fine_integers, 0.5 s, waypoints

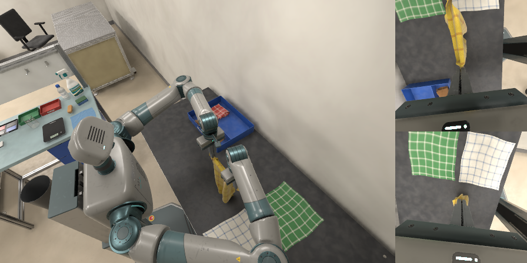R 517 -137 242, 0 0 -100, -98 -17 -1, 2. L 484 64 244, 0 0 -100, -98 -18 0, 3. Base. Camera 320 -497 1150, 12 63 -77, 93 -35 -13
51657,-13710,24153,-24048,20153,-48,219,48377,6362,24414,24075,-20142,-15,290,0,0,0

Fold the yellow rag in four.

52075,-10545,23269,-24054,20125,-59,0,48765,9554,23431,24083,-20147,-47,533,-1,-3,-2
